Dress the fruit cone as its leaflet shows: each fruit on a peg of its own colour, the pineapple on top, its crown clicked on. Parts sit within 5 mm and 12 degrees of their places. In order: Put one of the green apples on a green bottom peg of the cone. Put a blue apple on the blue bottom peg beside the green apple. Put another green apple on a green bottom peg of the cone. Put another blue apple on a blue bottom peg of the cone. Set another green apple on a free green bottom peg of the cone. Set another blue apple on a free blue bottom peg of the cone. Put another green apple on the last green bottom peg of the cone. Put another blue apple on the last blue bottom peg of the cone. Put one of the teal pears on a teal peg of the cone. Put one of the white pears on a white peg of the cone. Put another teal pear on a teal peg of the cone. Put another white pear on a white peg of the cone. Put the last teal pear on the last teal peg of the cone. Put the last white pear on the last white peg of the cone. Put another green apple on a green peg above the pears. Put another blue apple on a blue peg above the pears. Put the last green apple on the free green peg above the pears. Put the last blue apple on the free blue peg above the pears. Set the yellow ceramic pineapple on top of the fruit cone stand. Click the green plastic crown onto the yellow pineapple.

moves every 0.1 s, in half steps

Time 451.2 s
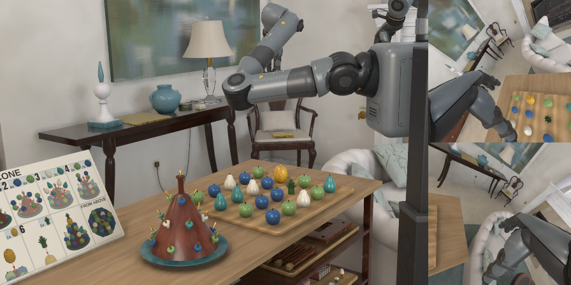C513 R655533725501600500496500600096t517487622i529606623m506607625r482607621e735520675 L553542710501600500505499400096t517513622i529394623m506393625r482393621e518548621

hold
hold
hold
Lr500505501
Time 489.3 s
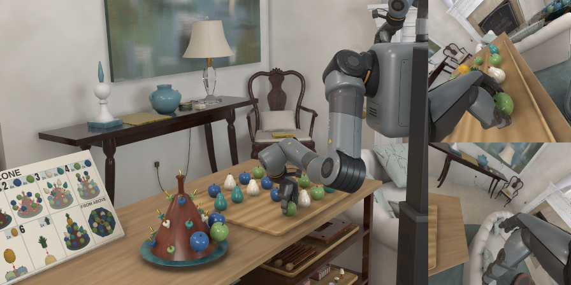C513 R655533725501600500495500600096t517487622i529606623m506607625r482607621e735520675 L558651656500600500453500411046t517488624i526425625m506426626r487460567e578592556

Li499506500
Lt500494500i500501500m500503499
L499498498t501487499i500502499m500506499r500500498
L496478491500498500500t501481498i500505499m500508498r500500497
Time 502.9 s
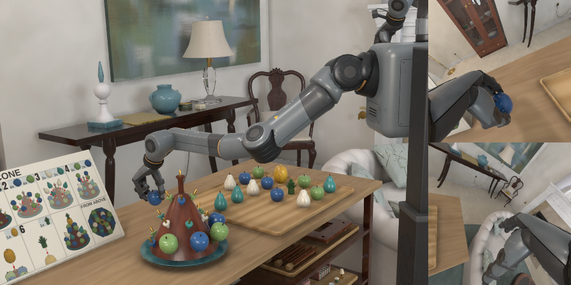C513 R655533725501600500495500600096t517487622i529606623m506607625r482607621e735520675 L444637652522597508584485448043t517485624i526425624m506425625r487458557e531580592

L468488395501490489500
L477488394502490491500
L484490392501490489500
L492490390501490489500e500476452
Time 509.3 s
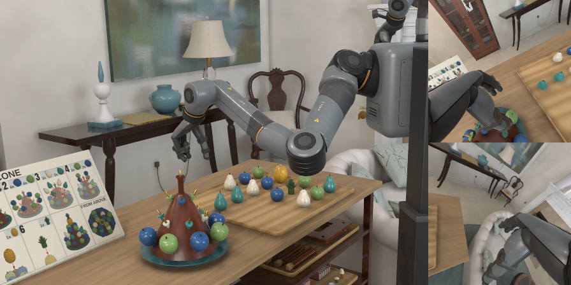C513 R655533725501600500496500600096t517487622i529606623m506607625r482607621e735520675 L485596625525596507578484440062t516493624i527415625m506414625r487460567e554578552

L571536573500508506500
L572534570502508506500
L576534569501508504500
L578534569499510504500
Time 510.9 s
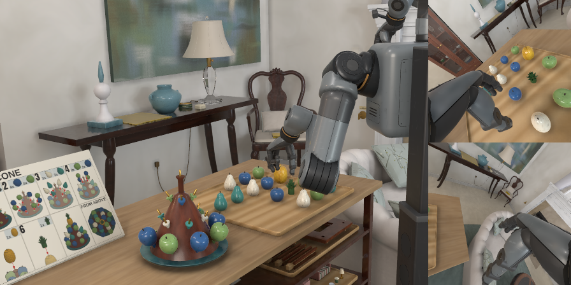C513 R655533725501600500496500600096t517487622i529606623m506607625r482607621e735520675 L558624677508600500562495422062t516493624i527415625m506414625r487460567e565597568

L589534547502510506500
L591534547502508506500e510526553
L591534547499508504500e511526559
L587538548499508504500
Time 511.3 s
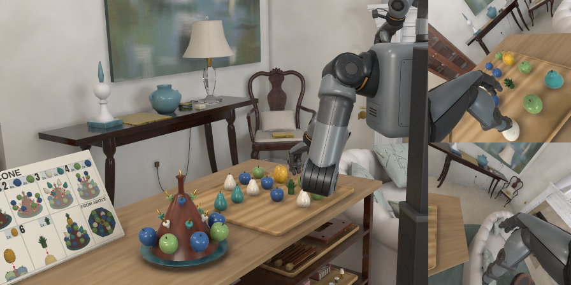C513 R655533724501600500496500600096t517487622i529606623m506607625r482607621e735520675 L576631685503600500558498418062t516493624i527415625m506414625r487460567e568602580

L580540543499508504500
L555542529499508504500
L526540514
L507528502500502500500
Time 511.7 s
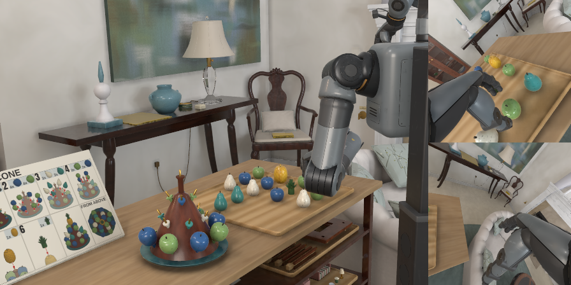C513 R656533725501600500496500600096t517487622i529606623m506607625r482607621e735520675 L589640692500600499553499415062t516493624i527415625m506414625r487460567e572605587

L502514499500502500500
hold
hold
hold
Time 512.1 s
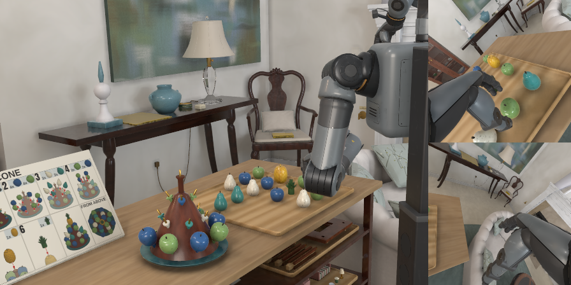C513 R655533725501600500495500600096t517487622i529606623m506607625r482607621e735520675 L589640692500600499553499415062t516493624i527415625m506414625r487460567e572605587

L500528500t500496500i499505500m500505500
L499552502
L499552502t500496500i500505500m500505500
L501540502t500496500i500505500m500505500
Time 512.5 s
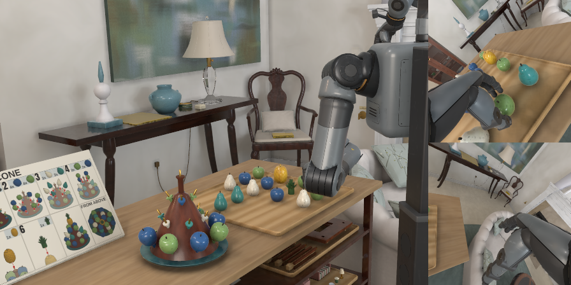C513 R655533725501600500495500600096t517487622i529606623m506607625r482607621e735520675 L589649692500600499553499415053t517489624i527420625m506419625r487460567e572605587

L502524499t500496500i500505500m500505500
Lt500496500i500505500m500505500e492498500
Lt500496500i500505500m500505500
Lt501500500i500500501m500501500
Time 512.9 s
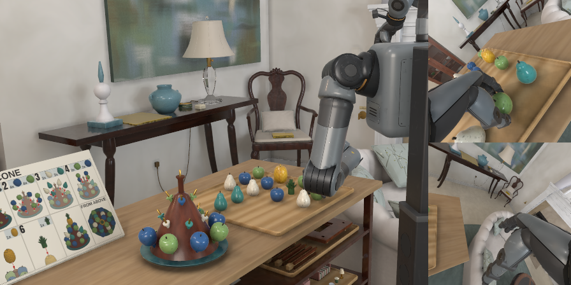C513 R655533725501600500495500600096t517487622i529606623m506607625r482607621e735520675 L589651692500600499553499415046t516487624i526425625m506424625r487460567e571605587

L498502501t501494499i500502499m500502499r500500499
Lt501487498i500505499m500504498r500500497
Lt501483498i499507499m500507498
Lr500500497
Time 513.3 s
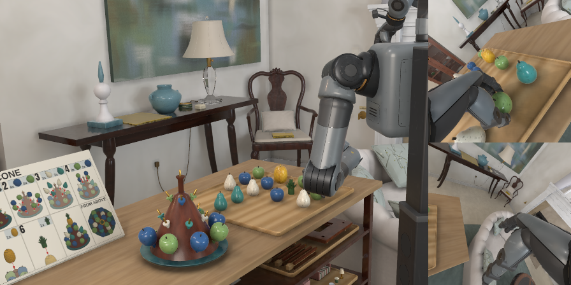C513 R655533725501600500496500600096t517487622i529606623m506607625r482607621e735520675 L589651692500600499553499415043t517484623i526424625m506424624r487460564e571605587

L500496500t501484498i499509499m500509498r500500497
L500472500i499510498r500500497
L500444500499496498500r500500497
L496418499497488497500
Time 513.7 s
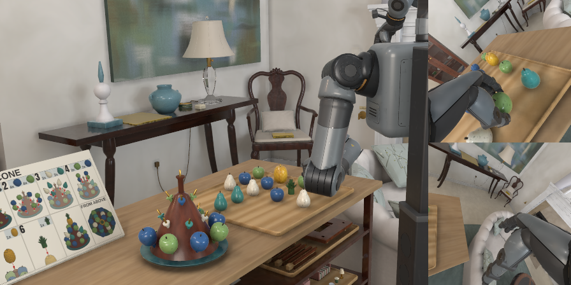C513 R655533725501600500496500600096t517487622i529606623m506607625r482607621e735520675 L588642692501600499555499416043t517485624i526425625m506425624r487460560e572605587

L486406495493480496500i499508499r500499497
L455426485490476494500
L423456473490476494500e496500501
L402482464493476496500r500499499e486494485
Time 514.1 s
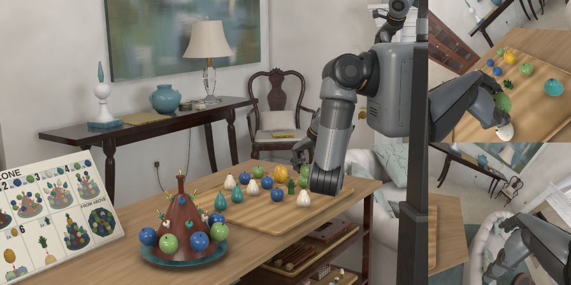C513 R656533725501600500496500600096t517487622i529606623m506607625r482607621e735520675 L576628689506600493568491428043t517485624i526425625m506425624r487459558e574606590

L395496461493478496500e484492479
L395500461493478496500e487492481
L395500463493478496500e486494487
L395502463493478496500e483494492
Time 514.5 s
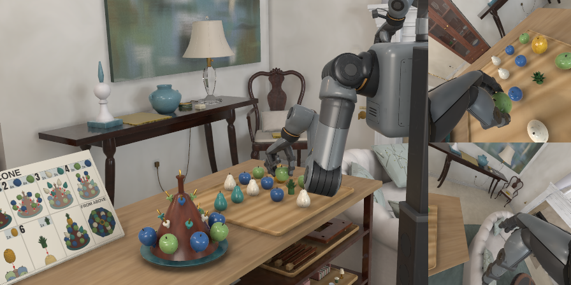C513 R655533724501600500495500600096t517487622i529606623m506607625r482607621e735520675 L553628680511599489579484441043t517485624i526425625m506425624r487458557e571605585

L395502461493478498500
L396502459493478498500
L398502456493478496500
L400500456493478496500
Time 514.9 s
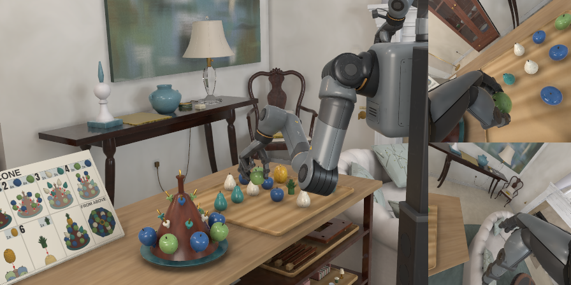C513 R655533724501600500495500600096t517487622i529606623m506607625r482607621e735520675 L530628671517598486587478456043t517485624i526425625m506425624r487458557e568603584

L399500454493478498500
L400502450493478498500e468490502
L403502445491478496500e465488501
L404502442491478496500e466486503
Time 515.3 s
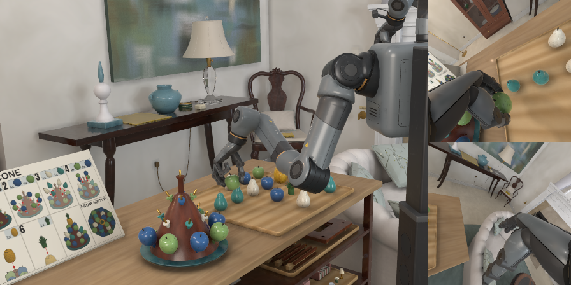C513 R655533725501600500495500600096t517487622i529606623m506607625r482607621e735520675 L509628660523596483592473473043t517485624i526425625m506425624r487458557e562602585

L406502442493478496500
L408500439493478498500
L411500434493478498500
L412502432493478496500
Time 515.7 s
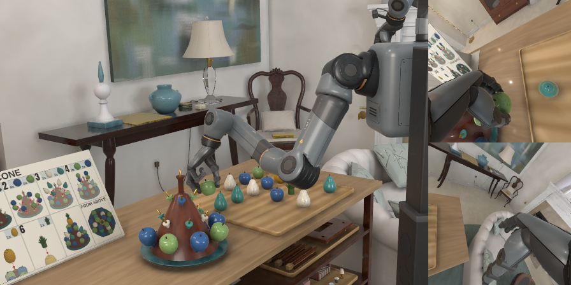C513 R655533725501600500495500600096t517487622i529606623m506607625r482607621e735520675 L488628646529594483594469490043t517485624i526425625m506425624r487458557e555599586

L413502430493480496500
L415502427493480498500
L417502427493478498500
L419500426493478496500e454468499
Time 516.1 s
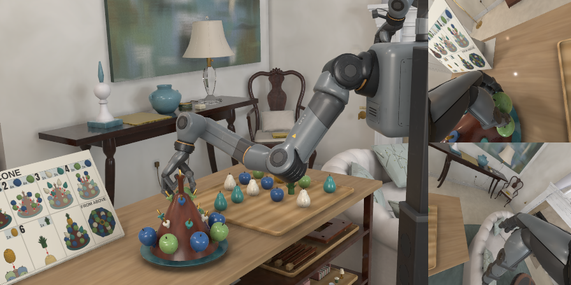C513 R655533725501600500495500600096t517487622i529606623m506607625r482607621e735520675 L472628633535592483594466505043t517485624i526425625m506425624r487458557e547594587

L418500424491478496500e451462500
L418502424491478498500
L418502424493480498500
L418502424493480498500
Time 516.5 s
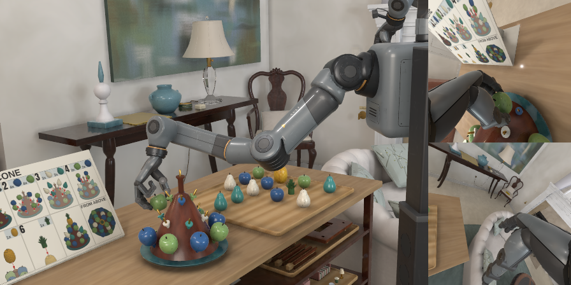C513 R655533725501600500495500600096t517487622i529606623m506607625r482607621e735520675 L452628614542590484590463524043t517485624i526425625m506425624r487458557e536585589

L426504428493480498500
L451512447493482498500
L479522466494488500500
L494520485496494501500
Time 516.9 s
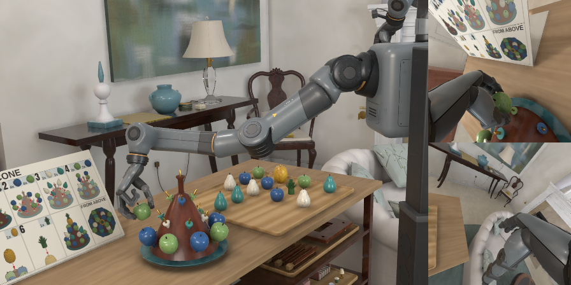C513 R655533725501600500495500600096t517487622i529606623m506607625r482607621e735520675 L443631604546588485585462536043t517485624i526425625m506425624r487458557e528577594

L498510494498496501500
hold
hold
hold
L508518500
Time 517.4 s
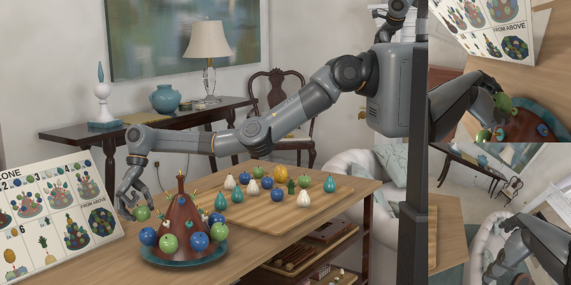C513 R655533725501600500496500600096t517487622i529606623m506607625r482607621e735520675 L443632604546588486585462537043t517485624i526425625m506425624r487458557e528576595

L516532500
L518534499
L516530498
L514526496
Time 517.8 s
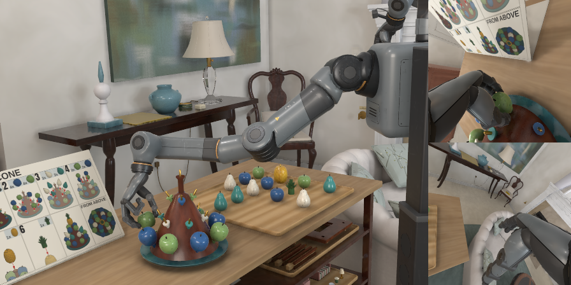C513 R655533725501600500496500600096t517487622i529606623m506607625r482607621e735520675 L446638604545588486585462537043t517485624i526425625m506425624r487458557e531580593

L510522497
L504514499
hold
hold
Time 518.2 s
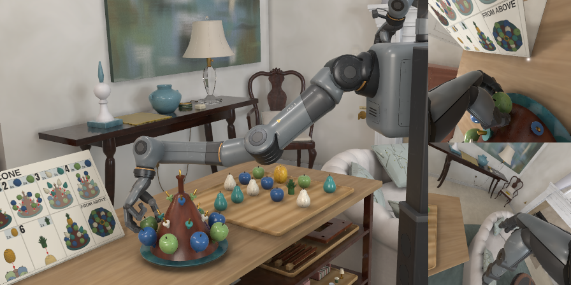C513 R655533725501600500495500600096t517487622i529606623m506607625r482607621e735520675 L448641603545588486585462537043t516485624i526425625m506425624r487458557e532582593

hold
L500502500500502500500t500492499i500504499m500504499
L500502500500504500500t501500500i500501500m500501500
Lt500501500i500499500m500499500
L500500500502502499500t500501500i500498500m500498500
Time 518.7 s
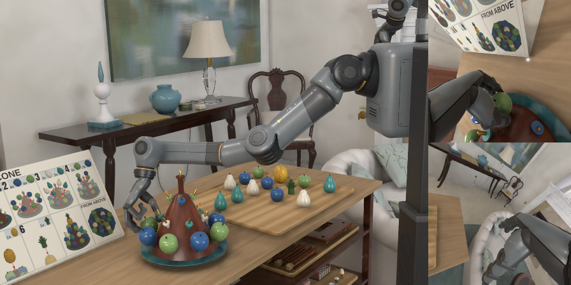C513 R655533725501600500495500600096t517487622i529606623m506607625r482607621e735520675 L448641603545588485585462536046t516487624i526424625m506424624r487458557e533582592

L500500500502504499500t500501500i500497500m500498500
L498498501t500502500i500497500m500497500
L496494501t500507500i501491500m500492500r500501504
L492486502500498500500t500505500r500501505
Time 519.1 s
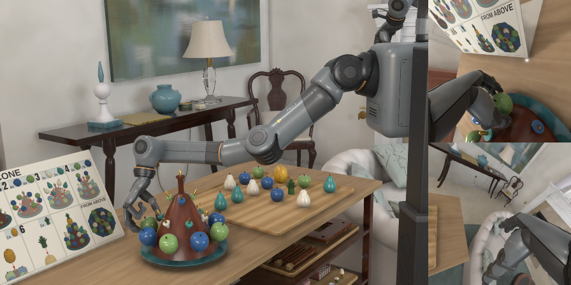C513 R655533725501600500496500600096t517487622i529606623m506607625r482607621e735520675 L447641603545588485586462534050t516488624i526421625m506421625r487458557e532581592

L486476504498496501500r500501505
L485462506499496502500i500499500m500498500r500501505
L495440514501502504500r500501504
L514428521503508505500r500500503
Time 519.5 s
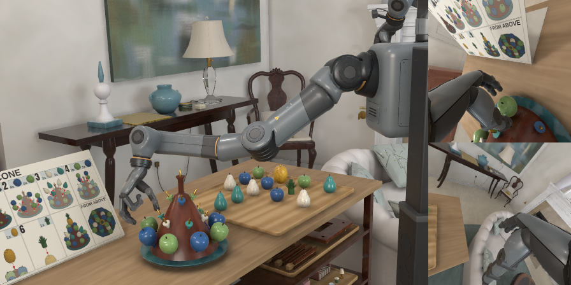C513 R655533725501600500496500600096t517487622i529606623m506607625r482607621e735520675 L445631605544589485586463535061t516493624i527414625m506414625r487460565e531579592

L548454541504510509500r500500502
L575490559506512509500e552548468
L586510569506512507500e556548475
L587514572506512507500
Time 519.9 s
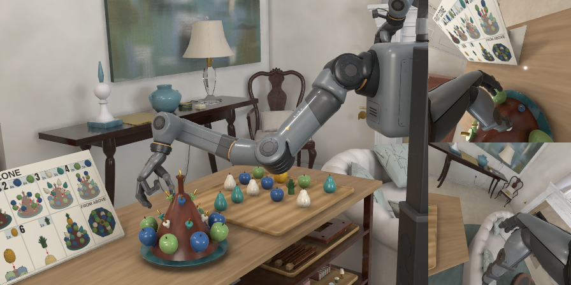C513 R655533724501600500496500600096t517487622i529606623m506607625r482607621e735520675 L458626616536592486591468526062t516493624i527414625m506414625r487460567e540588586

L589514572506512507500
L589512572506512507500
L589512572506510507500
L587512572506510507500
